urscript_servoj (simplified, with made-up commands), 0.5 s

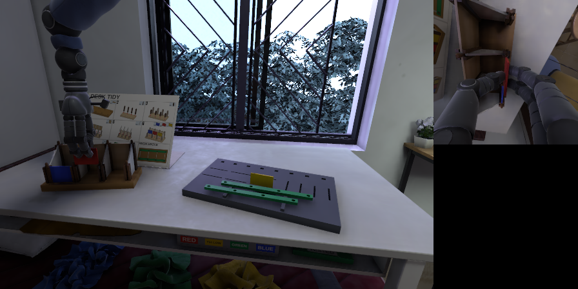R joints 103 20 -115 114 -68 5 -25, 624 -11 127, -5 -3 -100, -88 -47 6, 0, tips 0 -11 177, 15 12 178, -15 11 178. Torso joints 727. Base. Camera 147 -626 367, 89 34 -31, 36 -93 1
servoj([1.7900, 0.3412, -2.0039, 1.9944, -1.1894, 0.0947, -0.4434])
rq_move(255)
set_thumb([0.000, -0.011, 0.177])
set_index([0.015, 0.012, 0.178])
set_middle([-0.015, 0.011, 0.178])
set_torso([0.727])
set_base([0.000, 0.000, 0.0000])

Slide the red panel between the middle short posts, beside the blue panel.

servoj([1.7802, 0.3371, -2.0076, 1.9832, -1.1901, 0.1002, -0.4506])
set_thumb([0.000, -0.005, 0.175])
set_index([0.015, 0.008, 0.176])
set_middle([-0.015, 0.006, 0.176])
set_base([0.000, 0.000, 0.0002])
